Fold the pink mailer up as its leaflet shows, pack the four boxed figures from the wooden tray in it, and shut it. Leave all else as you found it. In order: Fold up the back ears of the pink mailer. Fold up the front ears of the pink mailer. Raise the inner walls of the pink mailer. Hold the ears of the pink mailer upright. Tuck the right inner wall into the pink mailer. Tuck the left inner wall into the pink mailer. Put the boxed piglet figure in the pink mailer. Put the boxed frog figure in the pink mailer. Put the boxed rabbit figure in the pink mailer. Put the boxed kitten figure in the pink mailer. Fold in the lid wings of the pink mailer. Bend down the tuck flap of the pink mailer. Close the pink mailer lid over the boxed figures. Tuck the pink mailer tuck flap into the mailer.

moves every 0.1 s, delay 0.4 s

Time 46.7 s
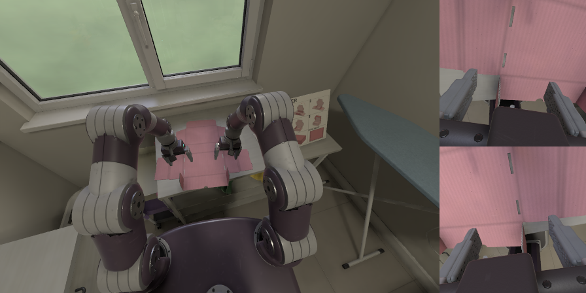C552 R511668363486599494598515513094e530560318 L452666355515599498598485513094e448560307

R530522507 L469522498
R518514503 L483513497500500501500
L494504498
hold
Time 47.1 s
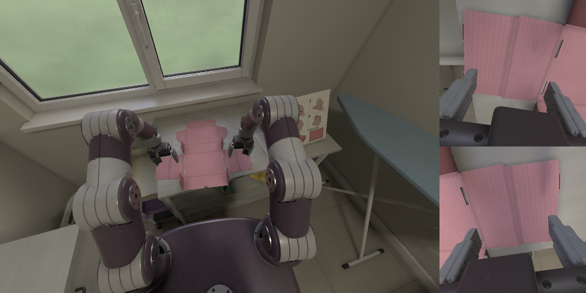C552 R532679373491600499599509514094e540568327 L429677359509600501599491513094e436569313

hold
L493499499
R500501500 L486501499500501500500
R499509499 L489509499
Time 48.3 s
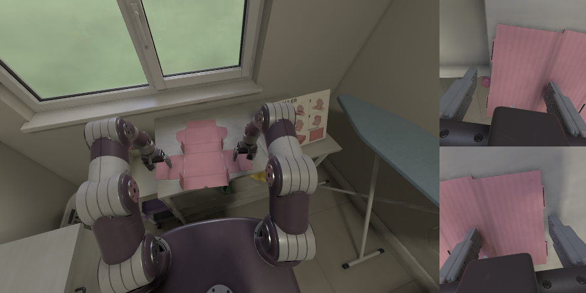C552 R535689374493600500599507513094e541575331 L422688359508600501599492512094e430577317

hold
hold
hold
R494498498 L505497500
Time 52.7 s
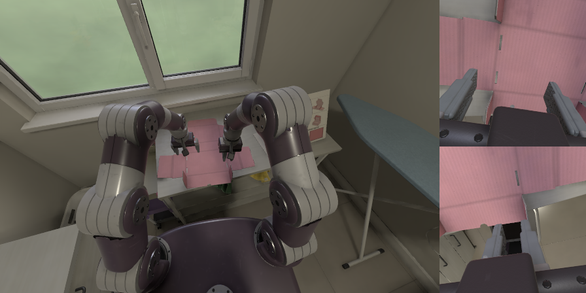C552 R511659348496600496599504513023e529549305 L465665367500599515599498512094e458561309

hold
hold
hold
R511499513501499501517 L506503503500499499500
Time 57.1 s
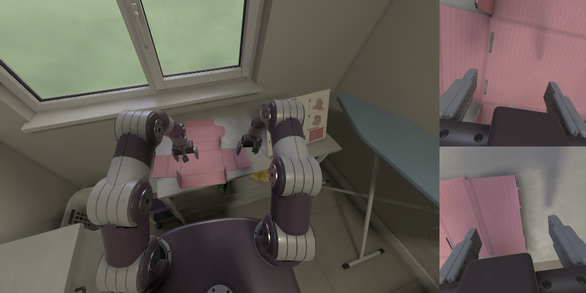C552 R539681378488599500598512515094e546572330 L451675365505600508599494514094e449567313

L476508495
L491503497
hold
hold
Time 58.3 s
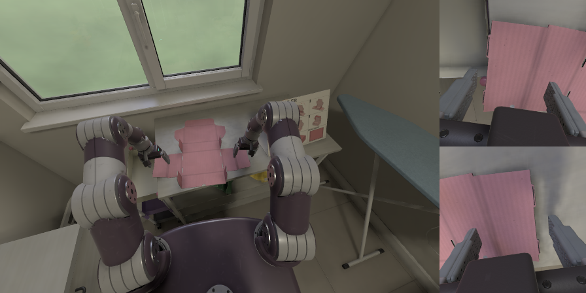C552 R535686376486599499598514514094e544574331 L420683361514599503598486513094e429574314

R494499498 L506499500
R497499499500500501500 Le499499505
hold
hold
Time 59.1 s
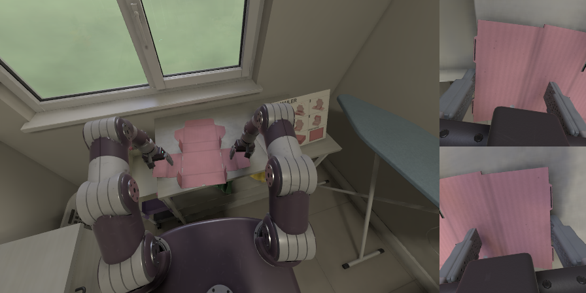C552 R530688376485599500598515513094e541576332 L423686362514599504598486513094e429577317

R489474497501499509500 L511474500504501491500
R485469496501500509500 L515469500504501491500
R481466496501499509500 L520466501503501492500
R473467494 L528467503502500494500
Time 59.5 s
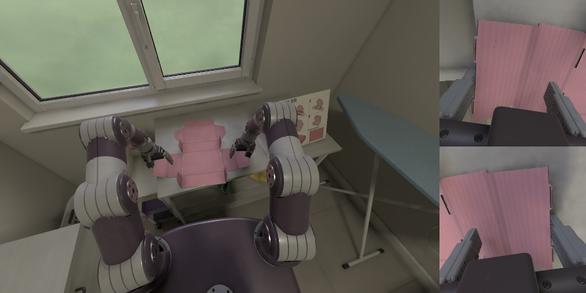C552 R529683376479598501597520514094e543573330 L425681362519598507597480512094e429573314

R466469494 L535470504
R459473493500500499500 L542474505500500501500
R455478493500500497482 L545478505499500504482
R458485493501500496500 L543484505499500505500
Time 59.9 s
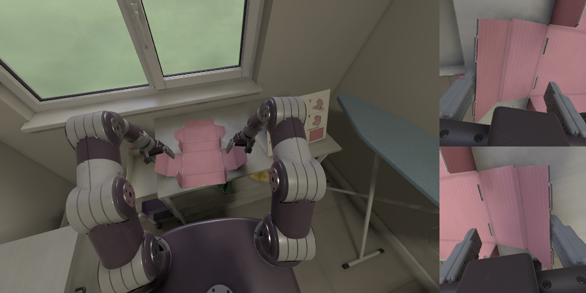C552 R521670374469595502594530515094e542565324 L433668363529595511595470510094e432565310

R463491494501500495484 L538491505499500505471
R472498496501501494500 L529498504499500506500
R483500498501501494500 L517500502500500506500
R506494501 L494494499
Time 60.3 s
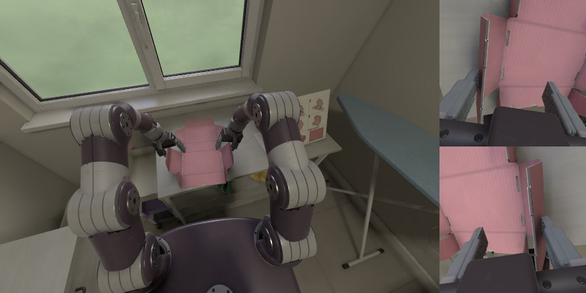C552 R504661372474596503595526515076e532559319 L450659365524597510596475511076e443559307

R527486503500500501496 L473486496500500499496
R536478503499500501500 L465478494499500499500
R533476500498500498488 L471476496499500501514
R521488483497500495500 L500490502501499506500
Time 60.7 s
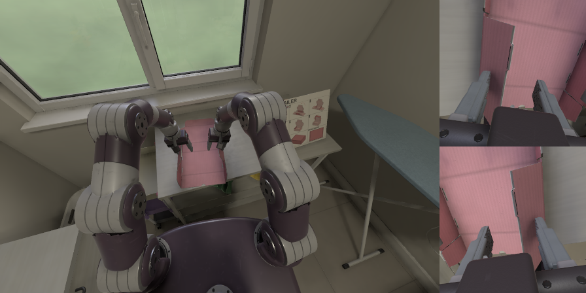C552 R497660371481598505597518514060e526559317 L457658366516598509598483511061e449558307

R510504465496500492490 L531509508503499509519
R505513452496500491500 L548527511505499511500
R505516449495500490490e491490486 L549537511506499510504e521511509
R504519450495499491500 L537545507504500508500
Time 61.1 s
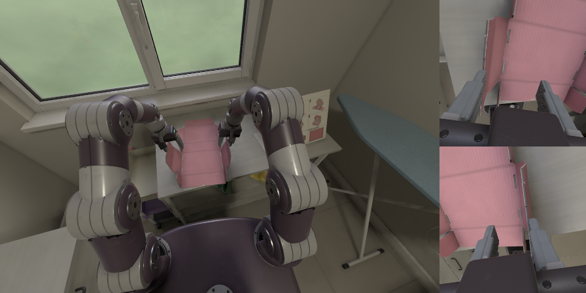C552 R510652370483599502598516514044e533554314 L448651365515598509598484512071e446555304

R503522453495499492500 L522550503502500505500
R501524463496500495500 L510549500500500502500
R500522474 L503539499499500500500
R500514486 L501523499499500500500
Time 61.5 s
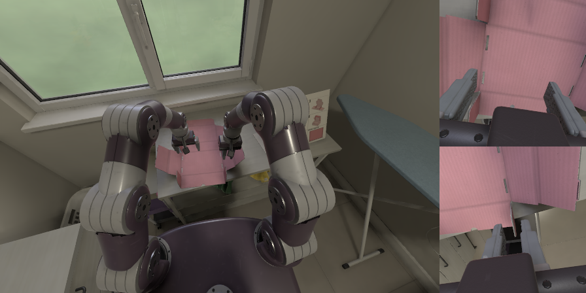C552 R511660350496600496599504514024e529551308 L465665370500599515599498513094e458563310

R500505495 L500508499
R500500498
hold
R500501499 L500501500
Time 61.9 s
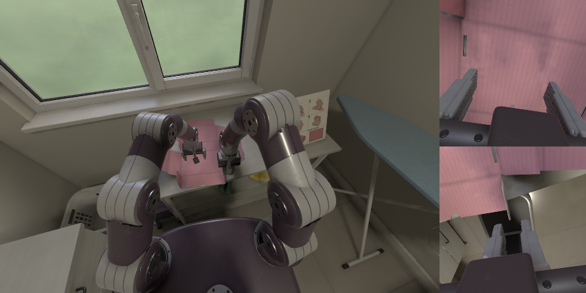C552 R511668339501600493599500513024e526552307 L468682370498599514599500513094e462573317

R498510500 L500510501
R497520500501501500496 L500519502500501500500
R497521500 L499519501
R498516500500501500496 L499513500
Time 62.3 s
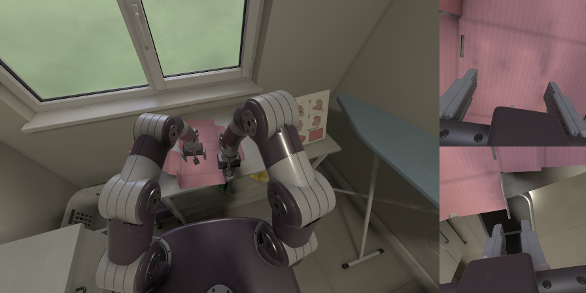C552 R511669339500600493599500513024e526553307 L468682370498599514599500513094e462574317

R500508499500500500496 L500506499
R500503500500500500496
R500500500500500500496
R500499500500500500496 L500506498
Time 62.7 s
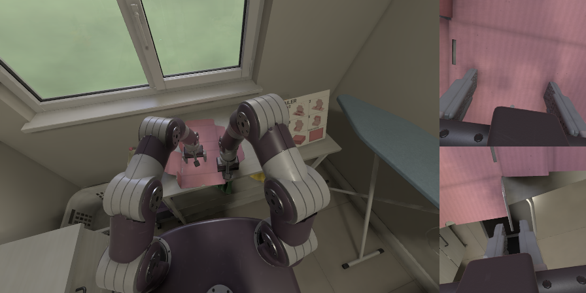C552 R510677339501600493599500512018e524558312 L468688371499599514599500512094e462578320

R500499500500500500497
R500499500500500500497
hold
R500499500500500500497
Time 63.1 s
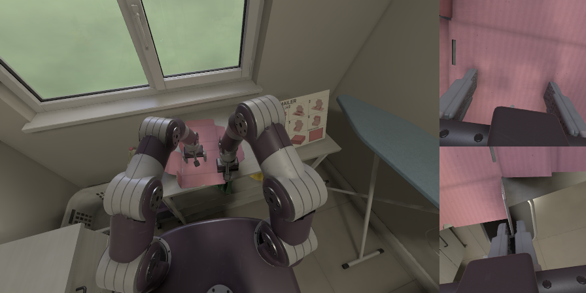C552 R510678339501600493599500512010e523559313 L468688372499599514599500512094e462579320

hold
R501499499
R500496502
R499492506
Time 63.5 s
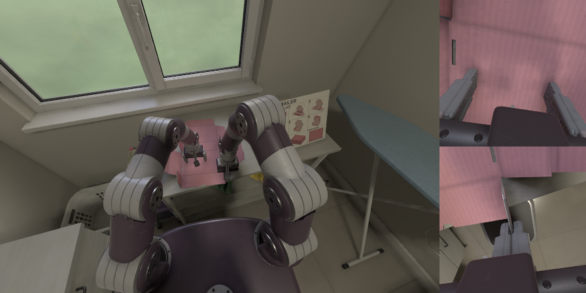C552 R510678340500600493599501513002e523559313 L468688372499599514599500512094e462578320

R498487512501500500506
R496484518
R494484524
R493487529502501500506
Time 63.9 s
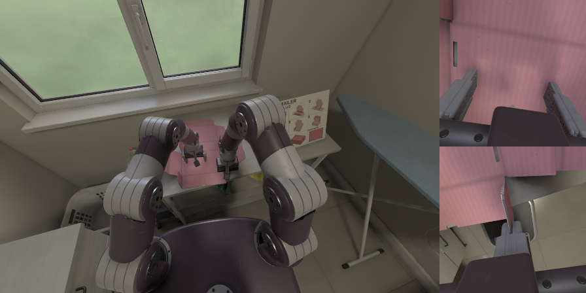C552 R510677340501600491599500513002e523559313 L468688371499599514599499512094e462578320

R492492533502501501500 L499508497
R492498534
R492505534
R493512532
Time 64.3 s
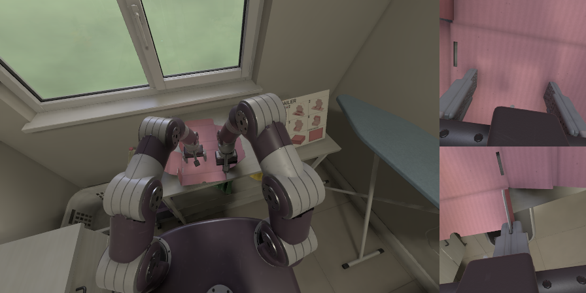C552 R509673347502600492599499513003e524558314 L468688372499599514599499513094e462578320

R494519526
R495523520
R496522512
R497517504501502501521
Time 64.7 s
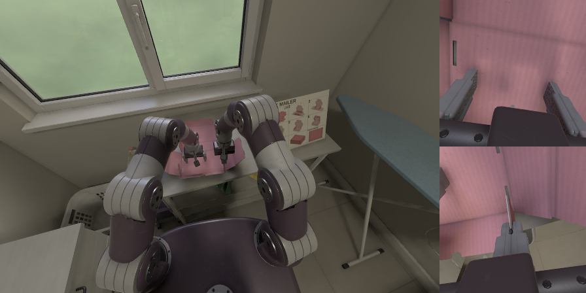C552 R507673362502600491599499514003e522565322 L468688372498599515599500513094e462579320

R498508499
R498496502502501500500
R499486516507501501500
R499483533513500502500
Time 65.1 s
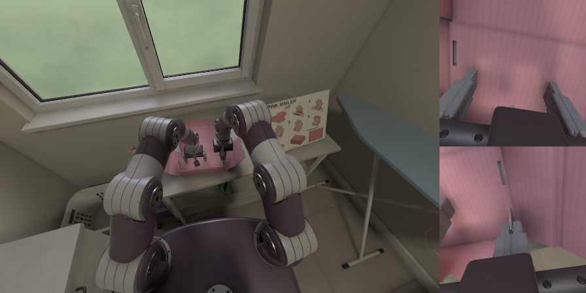C552 R506679368501600493599500514005e522571326 L468688372499599514599500513094e462579320

R498489547514500502500
R495497554512500501500
R493502556509500501497
R493503555507500501500
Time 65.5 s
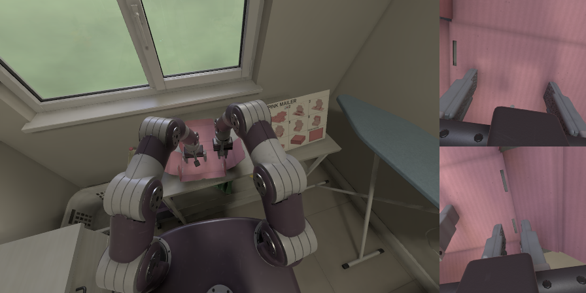C552 R505677374499600502599500513024e523570326 L468688372499599514599500512094e462578320

R494503548505500500496
R495502536503500500500
R497501521502500500496
hold
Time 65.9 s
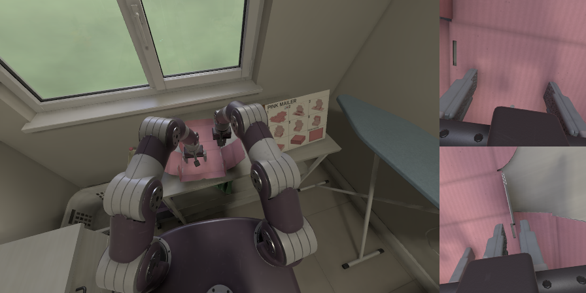C552 R503676394498599514599500513021e522577331 L468688371499599514599500512094e462578320

R500500500501500500497
hold
R500500500500500500497
hold
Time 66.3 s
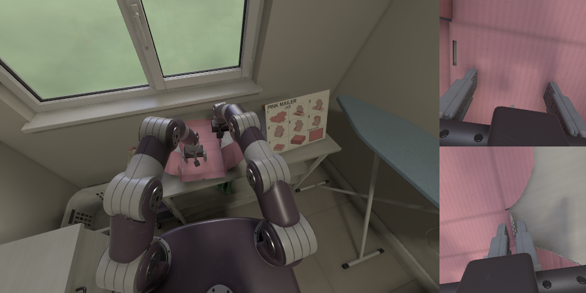C552 R502677407498598517599500513013e522589337 L468688371499599514599500513094e462578319

R500500500500500500497
hold
hold
R501499499
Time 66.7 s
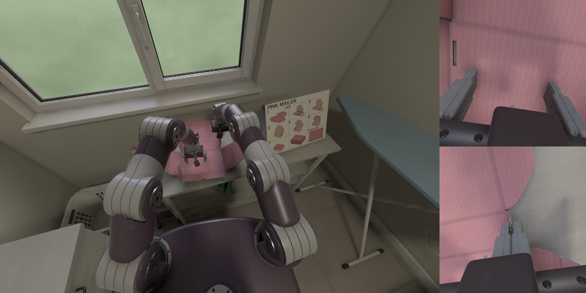C552 R502678407498598517599500513004e522589337 L468688371499599514599500513094e462578320

R501496496
R501492492500500500506
R501487486
R500484480
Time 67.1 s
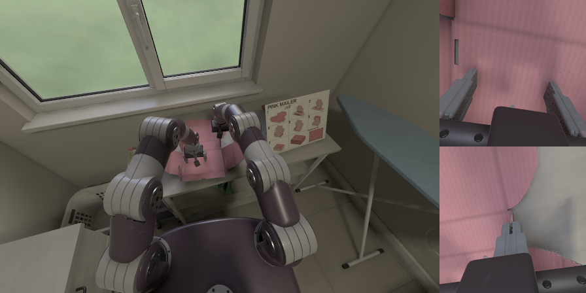C552 R502677407497598517599500513002e522589337 L468688372499599514599500512094e462578320

R500485475499500499506
R500488470
R500493467
R500498466
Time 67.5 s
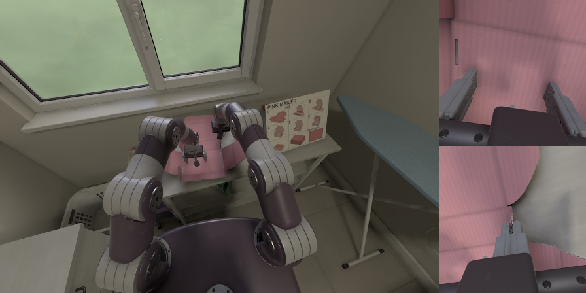C552 R502674402498598519599500513003e522582334 L468688371499599514599499512094e462578319

R501505466
R502512467
R502520471497499500500
R501525477
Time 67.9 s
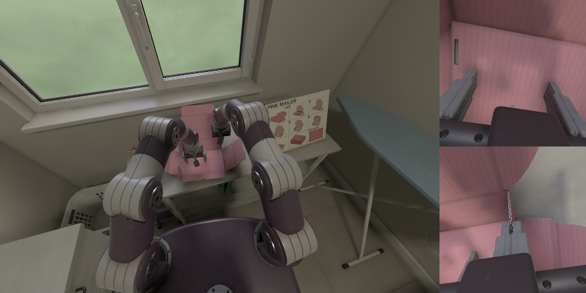C552 R503672391498598520599499512003e522572327 L468688371499599514599500511094e462578319

R500526485
R499522493 L499503499500499500496
R498516498 L499483499
L498460498
